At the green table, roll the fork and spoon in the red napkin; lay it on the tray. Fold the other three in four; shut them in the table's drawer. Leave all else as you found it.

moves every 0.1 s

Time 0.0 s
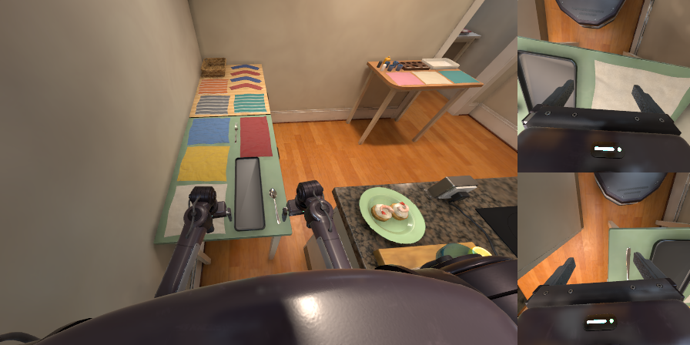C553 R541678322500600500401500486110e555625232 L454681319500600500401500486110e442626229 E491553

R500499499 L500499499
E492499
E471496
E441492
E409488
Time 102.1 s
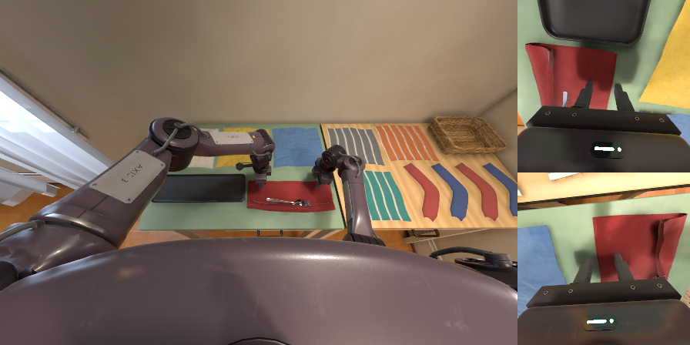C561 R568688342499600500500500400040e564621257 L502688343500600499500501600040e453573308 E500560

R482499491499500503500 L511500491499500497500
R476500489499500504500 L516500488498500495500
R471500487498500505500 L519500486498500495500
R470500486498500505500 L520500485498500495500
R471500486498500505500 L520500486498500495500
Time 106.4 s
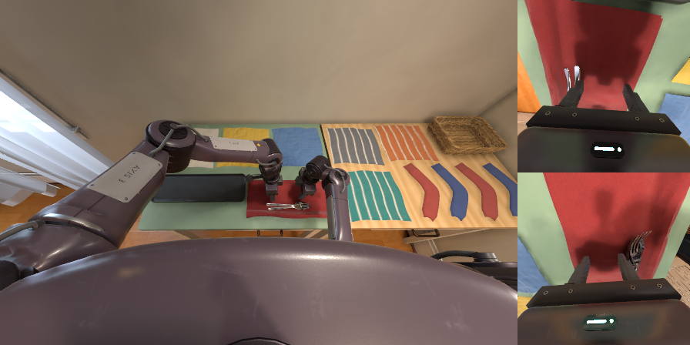C561 R546686329490599499500499400053e550624245 L515686330510599499498502600074e451574308 E500560

R499495499501500498496 L490491501
R498497498 L489493500500498501500
R497498497500500499500 L487494499500496501500
R495498495500500499500 L485494499500495502500
R494498494500500498496 L483494499500494502500
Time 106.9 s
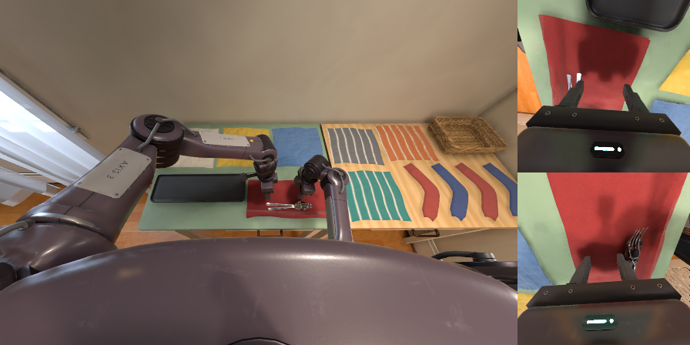C561 R545684329492600500500500400049e550624243 L508682331507600500492501600074e445572309 E500560

R494499492500501498500 L482494498499493501500
R493499491500500498500 L479494498499491501500
R492499490 L478495499500490502500e486494501
R491498490500500498497 L478495499500489502500e486495500
R491499489 L477495499499488502500
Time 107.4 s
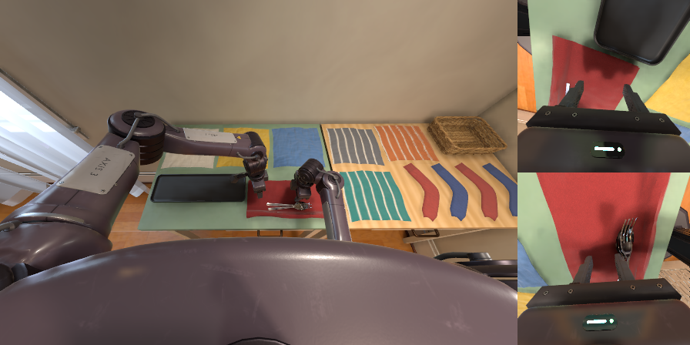C561 R541684324496600500500500400042e552624239 L497679331504600500475501597074e435570310 E500560

R492499488500500499500 L476495499499487501500
R491499489500500499500 L476495499500487501500
R491499489500500498497 L476495499500487502500
R492499490 L476496499499487502500
R493499490500500499500 L477496499500486501500
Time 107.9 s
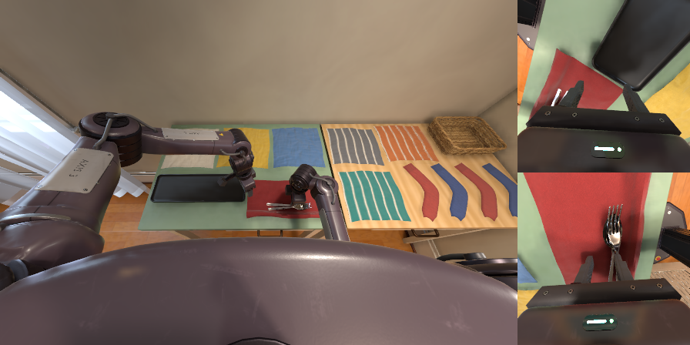C561 R537684319499600500500500400039e554624234 L484677331501600500451501587074e424569308 E500560

R493499491 L478496499500486501500
R494500493500500499496 L480496499500487501500
R496500494 L481497499500488500500e486497496
R498500496 L482497499500488500500
R498500497 L484497499500487500500
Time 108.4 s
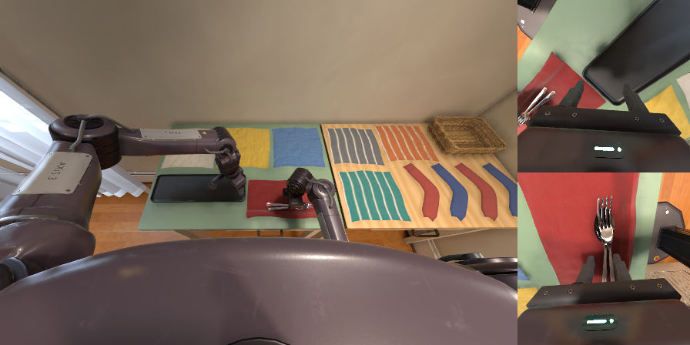C561 R534684315500600500500500400035e555624232 L473675331500600500431500572074e414568305 E500560

R499500497 L484497498500487500504
R499502498 L484498497500486500500
R499503498 L484498496500485500506
R500504498 L484497496500484500500
R500505498 L484497496500484500500
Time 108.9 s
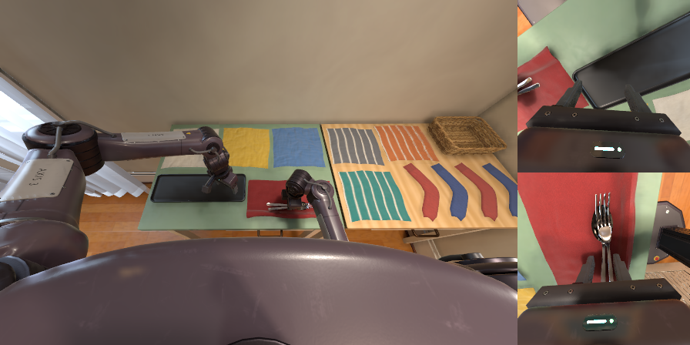C561 R533685314500600500500500400035e557624232 L464674330501600500413501549080e406568300 E500560

R500505499 L484498495500484500500
R500506499 L484498495500483500504
R500506498 L485498495500484500500e490497494
R500506498 L486498495500485500500
R500505498 L488498495500486500500
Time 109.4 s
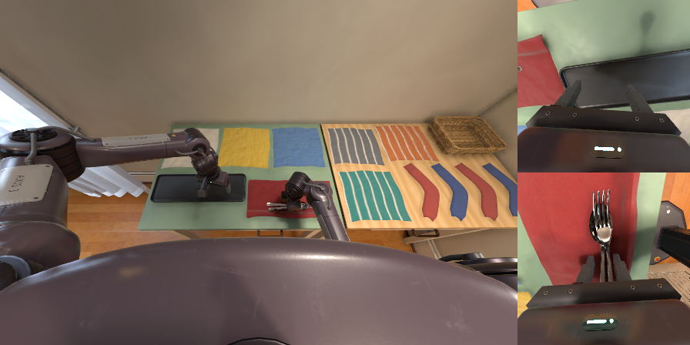C561 R533689314500600500500500400035e559624233 L455673328501600500402501520084e398567296 E500560

R500505498 L490498495500488500504
R500505499 L491498496500490501500
R500503499 L493499497500492501500
R500502499 L495499497500494500500
L497499497500496500500
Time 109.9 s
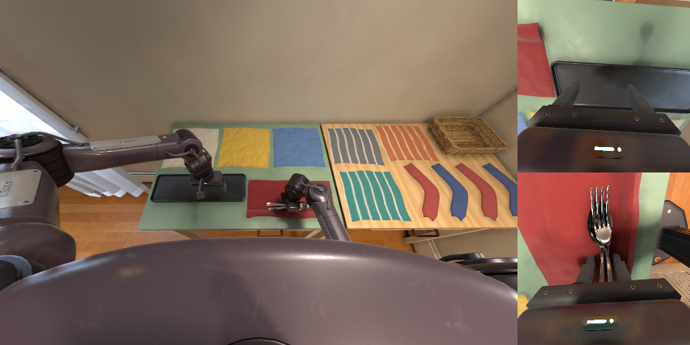C561 R533691314500600500500500400035e561624233 L450673326500600500400500502088e394568292 E500560

hold
L500499499500500500503
hold
hold
hold
hold
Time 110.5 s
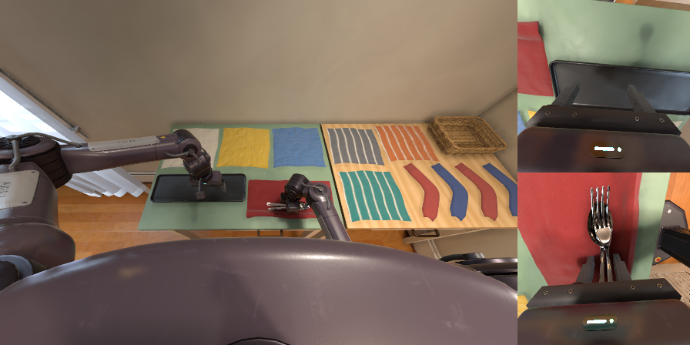C561 R533691314500600500500500400035e561624233 L450672326500600500400500500091e394568292 E500560

hold
hold
hold
R501500499 L501500499
R502501499 L502500499
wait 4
R500499499500500500495
R500499498 L501499499
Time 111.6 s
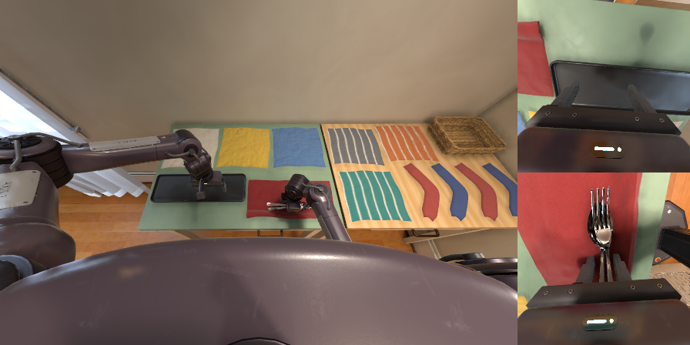C561 R533691314500600500500500400035e562624233 L450673326500600500400500500091e394568292 E500560

hold
hold
hold
R501500499500500500495
hold
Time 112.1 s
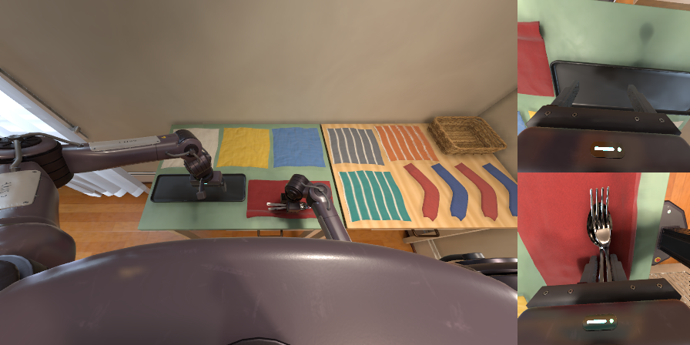C561 R533691314500600500500500400025e562624233 L450673326500600500400500500091e394568292 E500560

R501499499500500500495
hold
R500500499500500500495
hold
R500499499501500500496
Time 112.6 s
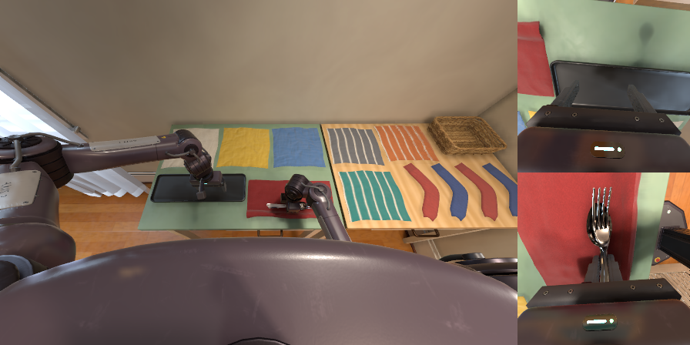C561 R533691314500600500500500400011e562624233 L450673326500600500400500501091e394568292 E500560

hold
R501500499500500500497
hold
R501500499500500500497
hold
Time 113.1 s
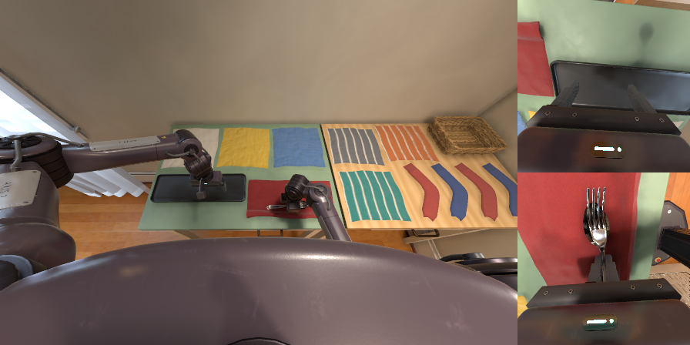C560 R533691314500600500500500400007e562624233 L450673326500600500400500500091e394568292 E500560

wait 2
R501499499
R501497499
R500495500
R500493500
R500492499
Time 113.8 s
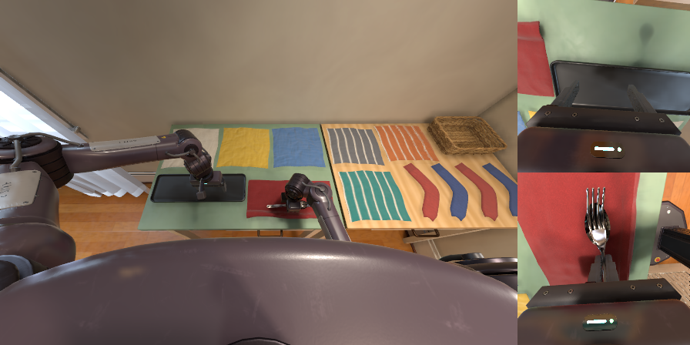C561 R533689314500600500500500400007e561624232 L450673326500600500400500501091e394568292 E500560

R500493499
R501493499
R500493499
R500494499
R501496500
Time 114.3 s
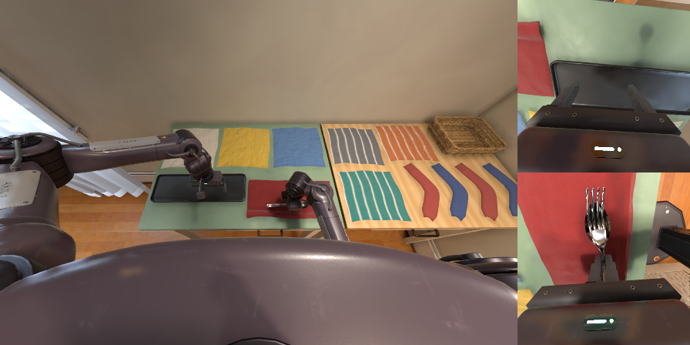C561 R533686313500600500500500400007e558624231 L450673326500600500400500500091e394568292 E500560

hold
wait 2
R500499499500499500500
R500499499500498500500
R500499500500496500500
R499499500500494500500
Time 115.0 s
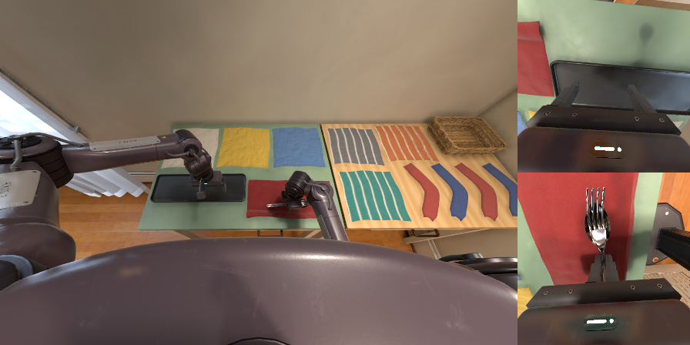C561 R533686314500600500503500400007e557624232 L450673326500600500400500500091e394568292 E500560

R499499501500493500500
R499500501500491500500
R499500501500489500500
R498499501500488500500
R498499501500486501500
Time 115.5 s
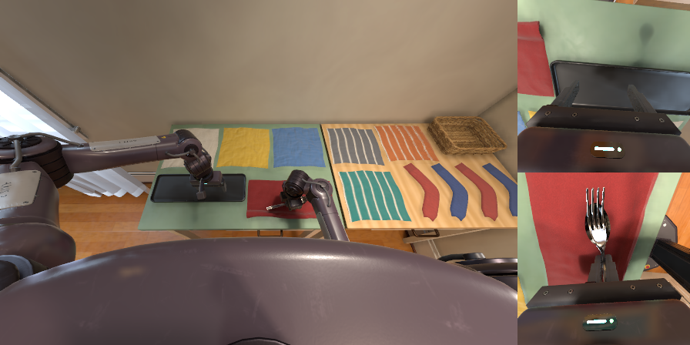C561 R532686315501600500522500402007e557624234 L450673326500600500400500500091e394568292 E500560

R498499502500485501500
R497499502500485500500
R497499502500484500500
R498499502501483500500
R498499502501483500500
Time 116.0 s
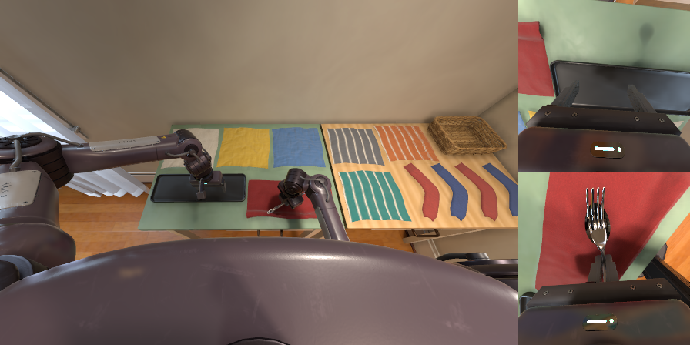C561 R530686316500600500551500414007e557624238 L450673326500600500400500501091e395568292 E500560

R498499502500483500500
R497499503500482500500
R497500503500482500500
R497499503500482500500
R498499502500482500500
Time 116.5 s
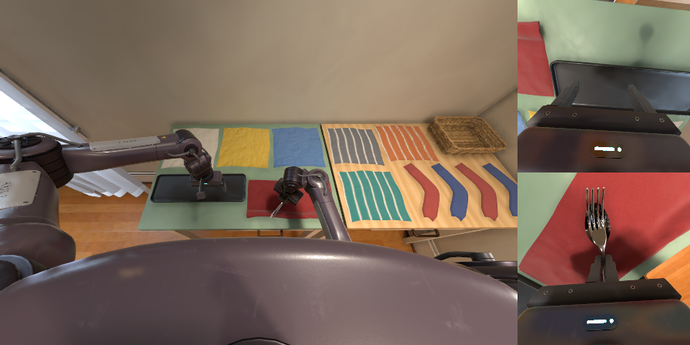C561 R529686318500600500577500436007e557624243 L450673326500600500400500500091e394568292 E500560

R497499502500483500500e500499507
R497499502500484500500
R497499502500484500500e500499506
R498499502500485500500
R498499502501486500500e500500504
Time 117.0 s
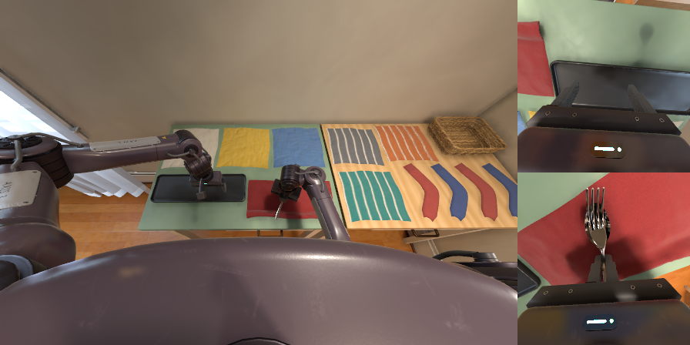C561 R527686320500600499593499464007e557624246 L450673326500600500400500500091e395568292 E500560

R498499502501487501500
R499499501500488500500
R498499501500489500500
R498500501500490500500
R499499501500493500500e500499502
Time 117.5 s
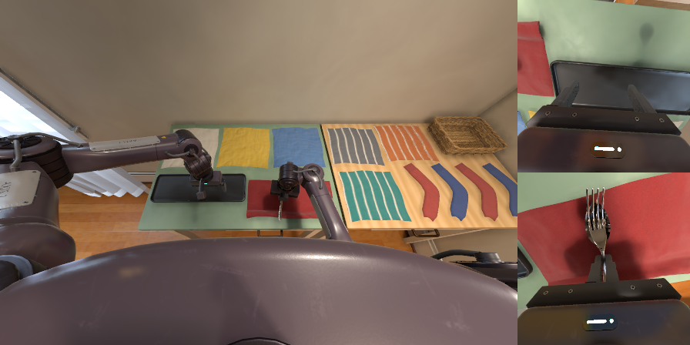C561 R525686321500600500599500486007e557623248 L450673326500600500400500501091e394568292 E500560

R500499500500495500500
R499500499500496501500
R500501500501496500500e502500502
R500503500501497500500
R500505500500497500500
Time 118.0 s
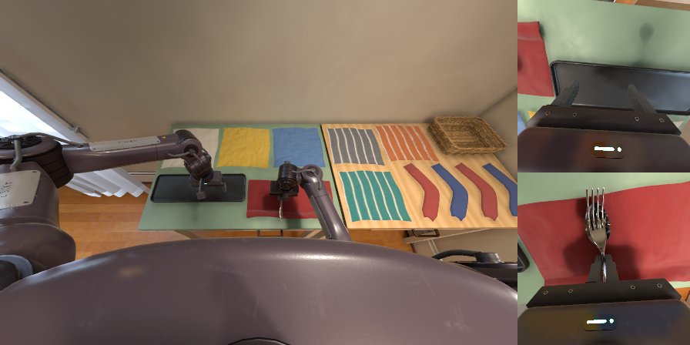C561 R525687322500600500600500494007e558623248 L450673326500600500400500501091e394568292 E500560

R500506500500497500500
R500507499500497500500
R500506499
R500505499501499501500
R501504499501499501500
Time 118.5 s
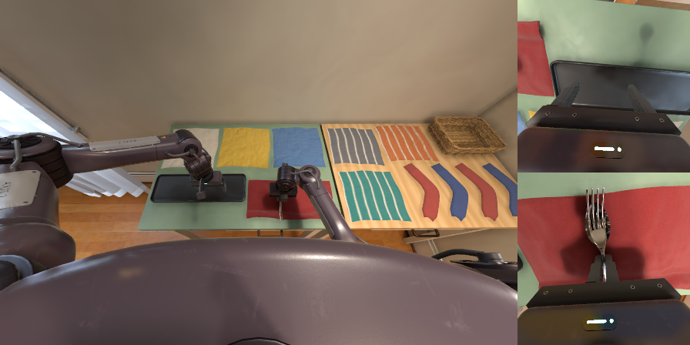C561 R524691322500600500600500499007e563623250 L450673326500600500400500500091e394568292 E500560

R501502500500499500500
R500501500
R500501499
hold
hold
R501501498500500500515
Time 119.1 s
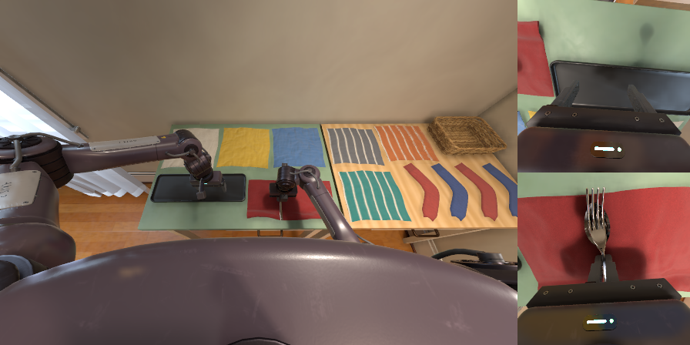C561 R524691322500600500600500500007e563622251 L450673326500600500400500500091e395568292 E500560

hold
hold
hold
hold
hold
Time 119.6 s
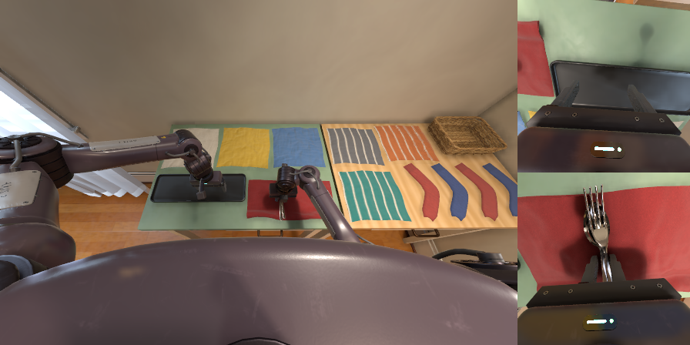C561 R525692322500600500600500500022e564622251 L450673326500600500400500501091e394568292 E500560

R500497499
R500494499
R500489499
R500485499
R500485499
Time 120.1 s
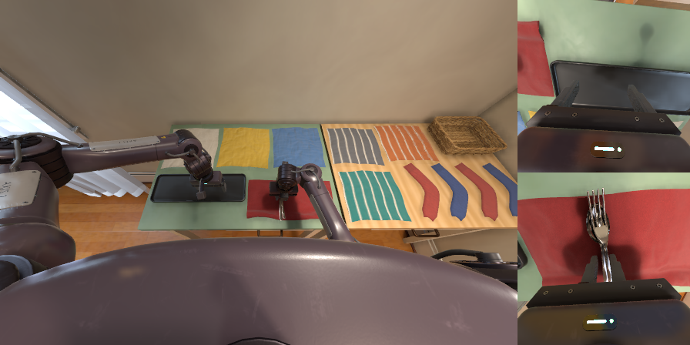C561 R524687322500600500600500500022e559623249 L450673326500600500400500500091e394568292 E500560

R500488499
R497493499500500500503 L499499499
R491497498 L497499499
R483499497500500500504 L494499499
R474499496 L490500499
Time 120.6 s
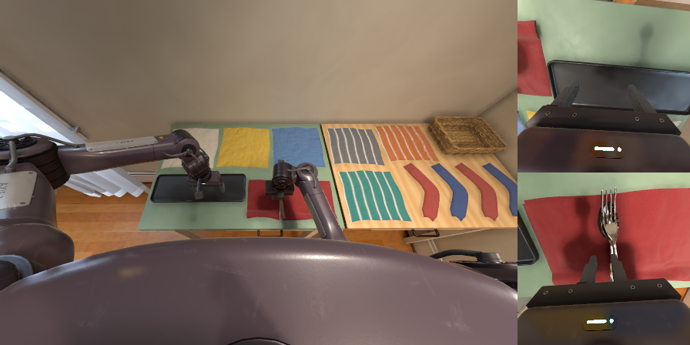C561 R518684321500600500600500500026e554623249 L448672326500600500400500501091e393568291 E500560

R466499496 L486500499
R462499495 L484499498
R461499495500500500504 L485499499
R463500495 L486499499
R468499496 L489499499
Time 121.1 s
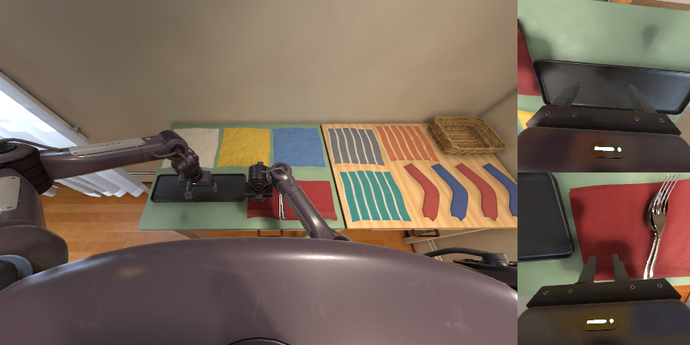C561 R498684320500600500600500500030e550622255 L440673326500600500400500500091e389566287 E500560

R475499496e492497506 L493499499
R482501496 L496499499
R490504497
R494506498500500500503
R495509498
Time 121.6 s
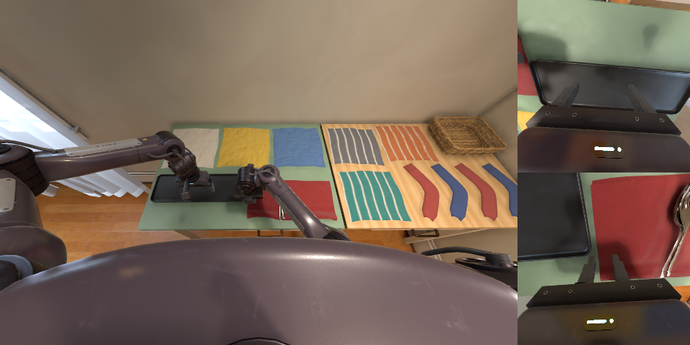C561 R489687318501600499600499500030e547621258 L438673326500600500400500501091e388566286 E500560

R496509499
R498507499
R499505498
R501505497500500500500
hold
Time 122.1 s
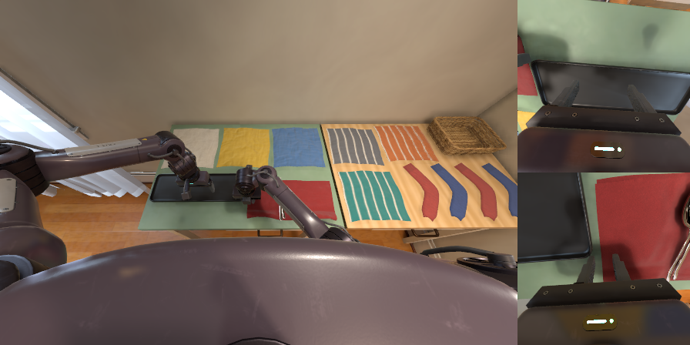C560 R488688319500600501600500500032e548620260 L438673326500600500400500500091e388566286 E500560

hold
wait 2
R503501497
R503498496
R504498495
R504499494
